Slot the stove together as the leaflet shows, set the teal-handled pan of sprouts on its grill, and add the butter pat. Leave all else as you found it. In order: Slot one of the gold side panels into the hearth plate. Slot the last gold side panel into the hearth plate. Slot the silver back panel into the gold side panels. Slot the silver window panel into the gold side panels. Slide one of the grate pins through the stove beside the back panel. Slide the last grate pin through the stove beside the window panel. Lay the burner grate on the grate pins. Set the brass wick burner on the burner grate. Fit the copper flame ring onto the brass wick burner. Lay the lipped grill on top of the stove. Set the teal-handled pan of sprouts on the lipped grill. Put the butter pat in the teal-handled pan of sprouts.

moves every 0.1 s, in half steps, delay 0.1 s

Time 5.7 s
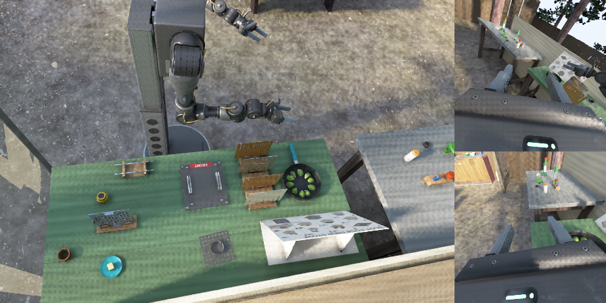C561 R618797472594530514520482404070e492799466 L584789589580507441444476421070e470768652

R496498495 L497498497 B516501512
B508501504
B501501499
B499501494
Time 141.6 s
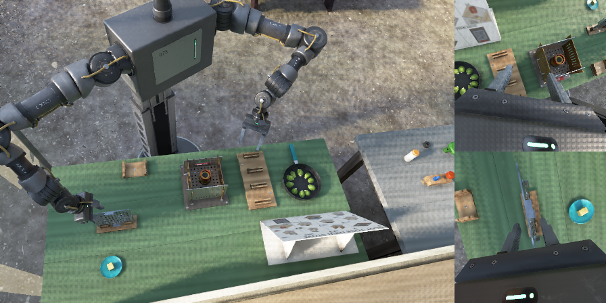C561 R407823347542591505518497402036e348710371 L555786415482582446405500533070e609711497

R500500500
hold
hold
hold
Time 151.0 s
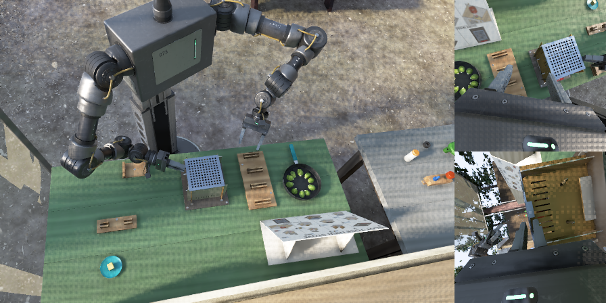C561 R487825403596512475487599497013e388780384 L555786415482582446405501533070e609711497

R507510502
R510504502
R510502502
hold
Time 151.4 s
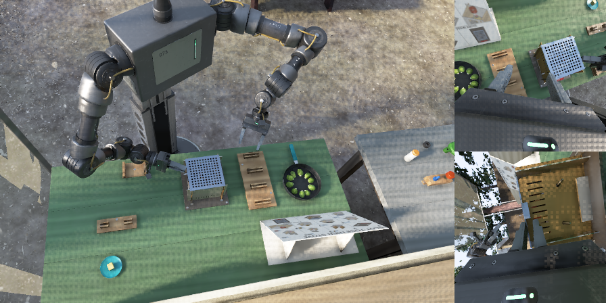C561 R488827404596512475487599497013e389781386 L555786415482582446405500533070e609711497

hold
hold
R490498498 L522514510497496500480
R479496497500500500540 L545530519496490501500
R474492494498500504540 L571550531493486501500
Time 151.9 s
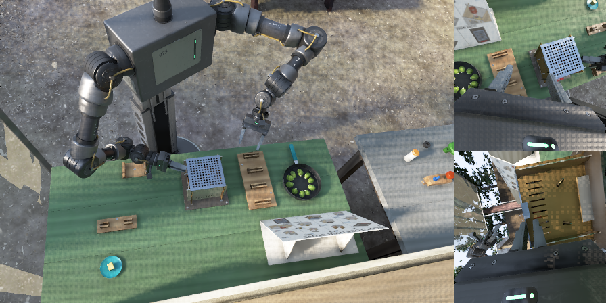C561 R488827404596512475487599497013e389781386 L555786416482582445405501532070e609712498

R478484490496498508540 L585556538490484501500
R482474476491494518540 L594564543490482501500
R483464467487492524540 L595562540488480502500e497540595
R481456456485490531500 L595564538488480502500e493532585
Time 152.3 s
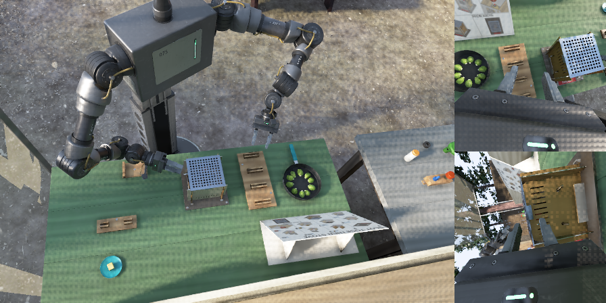C561 R483824401596517476481598495045e384776381 L571797423488579439402502522050e610721516

R480452452484488534500 L596564539489480499500
R480448452483488535500 L596564542490482501500
R480448454483488535500e474406441 L594564543490482501500
R480448454483488535500 L596562542490482501500
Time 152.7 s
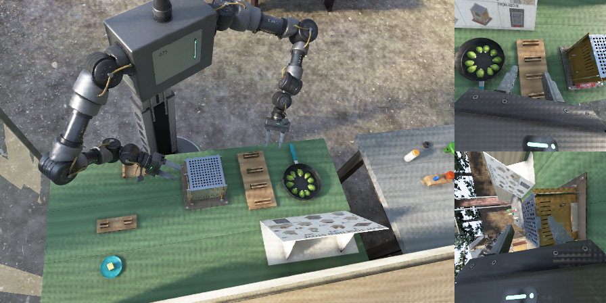C561 R480815392591536480461590482070e378760369 L590809430495574433400502509050e609727530

R478450453484486537500 L596564542489480499500
R478456453484486537500 L595562540487480500500
R477464451483488535500 L593562542490480501500
R477472451481488537500 L593562542490482501500
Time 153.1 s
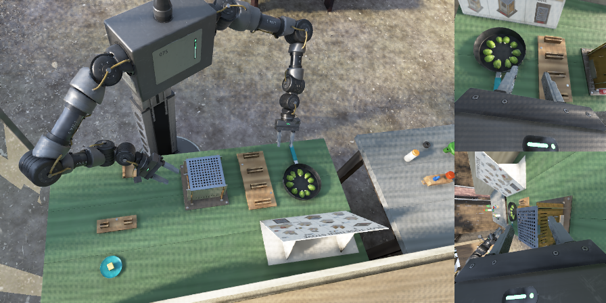C561 R476805383582555482442575468070e373741360 L608822438504569428400501496050e606734537

R475478453484488537500 L588560538490482501500
R475486453484488537500 L571550531492484499500
R474494451484488537500 L553536523494488500500
R474502451483488538500 L529518512497494500500
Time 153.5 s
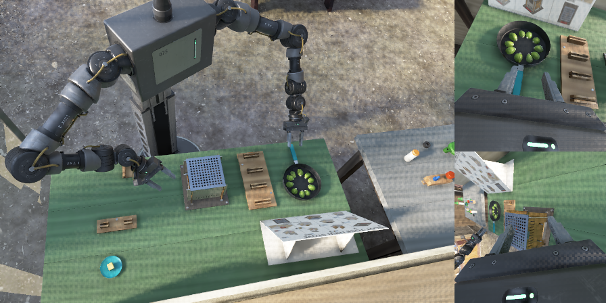C561 R471800374567571480429555455070e371725356 L626833446512564424401500484050e603741538

R476504450483488538500e550452463
R476506450484488537500e563452463 Le503498495
R476506450484488537500 L499500498
R474506451484488537500
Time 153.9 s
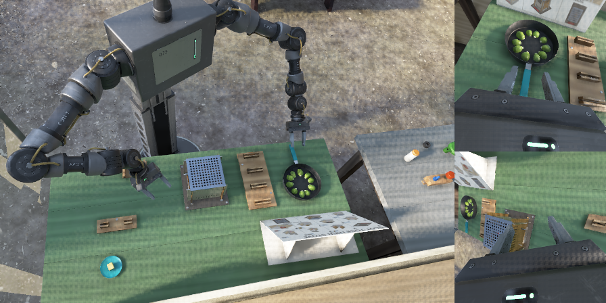C561 R465800363548584475422527443070e381714348 L629836448514563424402500482050e603743537

R475506453484488537500
R479506463487492532500
R485504473491494523500
R493504485496496514500
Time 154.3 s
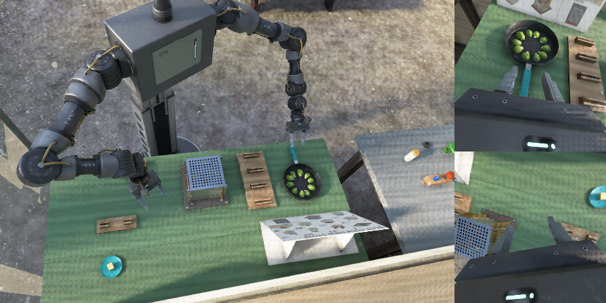C561 R461801355532589469423506437070e391709345 L629836448514563424402500482050e603743537

R496502495
hold
hold
hold
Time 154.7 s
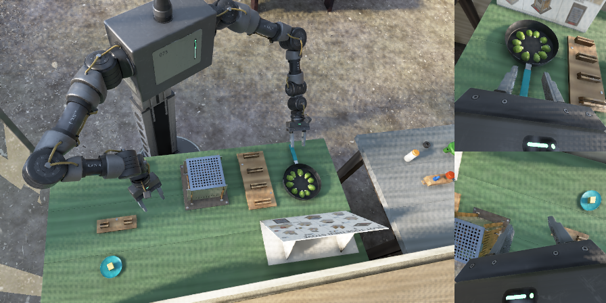C561 R460801353528591468424500435070e395707344 L629836448514563424402500482050e603743537

hold
L503518485
L507538468
L507558455
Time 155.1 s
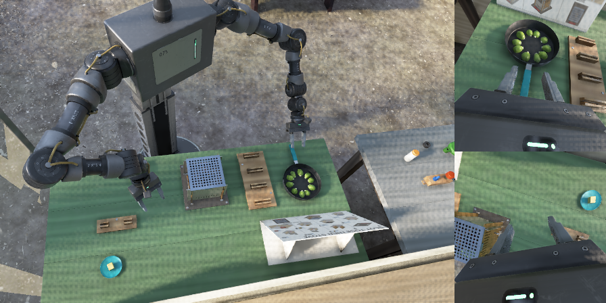C561 R460801353528591468424500435070e395707344 L629838446514563424402500482050e602743536

L509564455
L506566466
L504562483
L500558497
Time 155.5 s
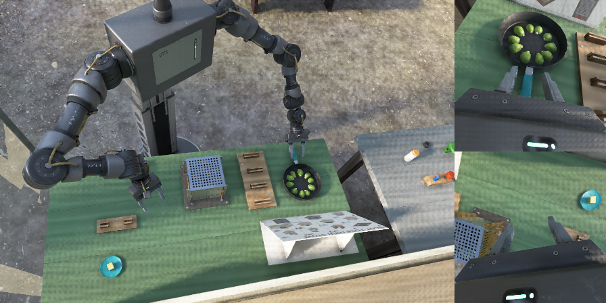C561 R460801353527591468424500435070e395707344 L631850438514563424402500482050e598754524

L500548500
L500528500
hold
hold
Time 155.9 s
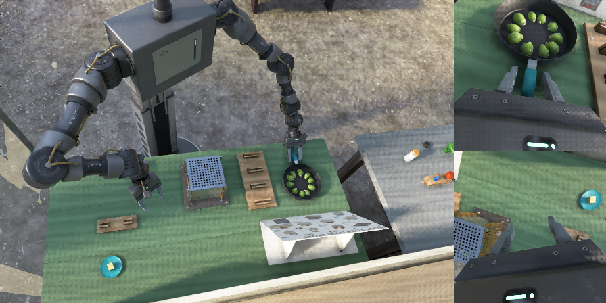C561 R460801353528591468424500435070e395707344 L631858438514563424402500482050e592763518

L500500500500500500460
L498500501500500500460
L498500501500500500460
L500500500500500500460
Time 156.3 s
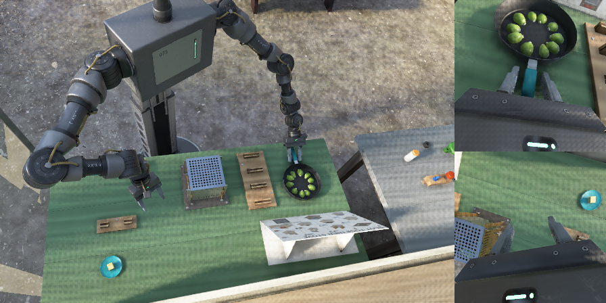C561 R460801353528591468424500435070e395707344 L631858438514563424402500482032e592763518

L500500500500500500469
hold
L500500500
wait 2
L502480499
L502458499
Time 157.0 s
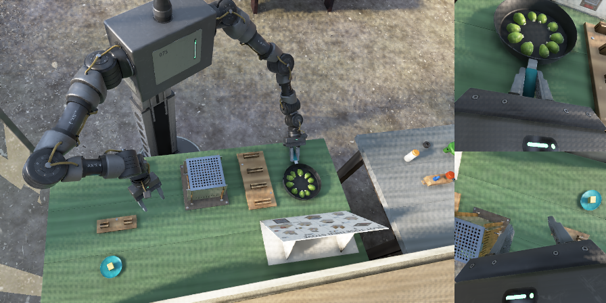C561 R460801353528591468424500435070e395707344 L631858438514563424402500482022e592763518

L503434497
L499422496
L498416494
L499416490
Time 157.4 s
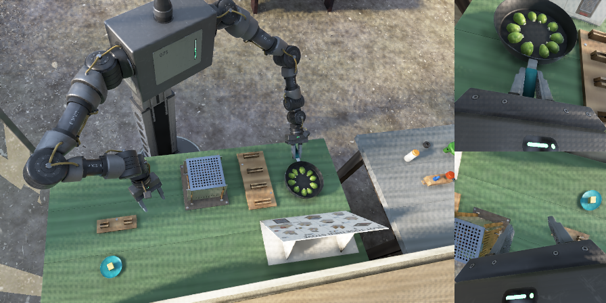C561 R460801353527591468424500435070e395707344 L631849438514565425402500482022e599754523

L500412484
L500404479
L501396473e524438519
L501392470
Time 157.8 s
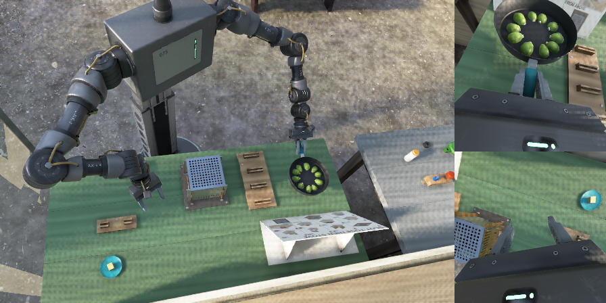C561 R460801353527591468424500435070e395707344 L631830435514565425402500482022e605739530

L498394470
L491400471
L482408473
L470420473
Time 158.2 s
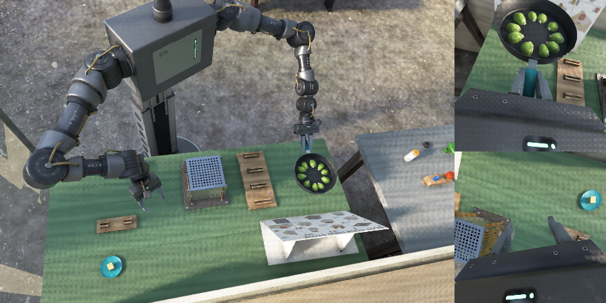C561 R460801353527591468424500435070e395707344 L631812430514565425402500482022e608730532

L455432475
L437442475
L418458478
L404470479e502496493
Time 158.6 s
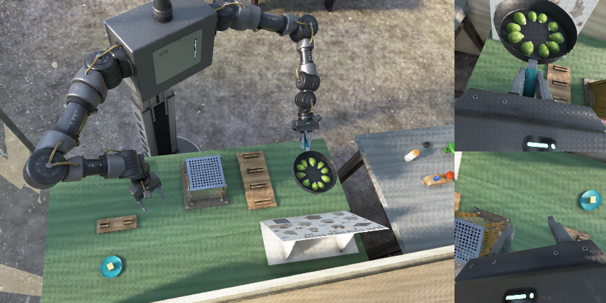C561 R460801353527591468424500435070e395707344 L623799425514565425402500481022e609725533

L394484483
L391492485
L389498487
L389498487
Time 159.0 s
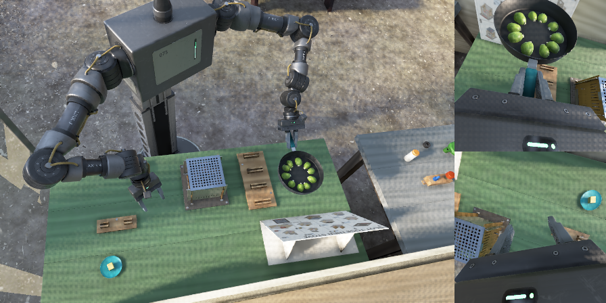C561 R460801353527591468424500435070e395707344 L603795421515564425402500481022e609725531

L389498487
L389496487
L389496487e492530447
L391496485
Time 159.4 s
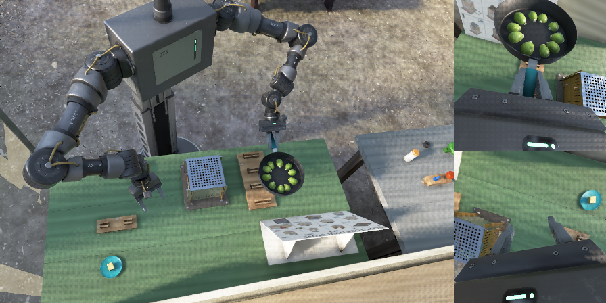C561 R460801353527591468424500435070e395707344 L582795419515564425402500481022e608731523

L389498487
L389498487
L389496487
L396494486
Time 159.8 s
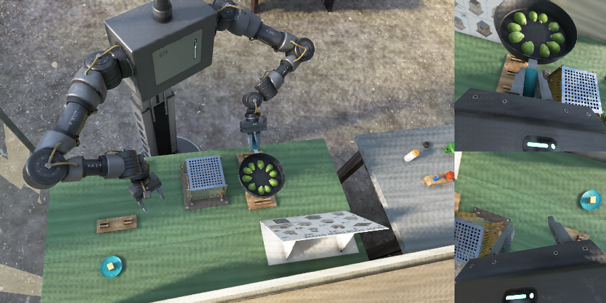C561 R460801353527591468424500435070e395707344 L561796416515564425402500481022e606738510

L423494489
L452492493496502501500
L475492495e487518488
L480492496e491508484
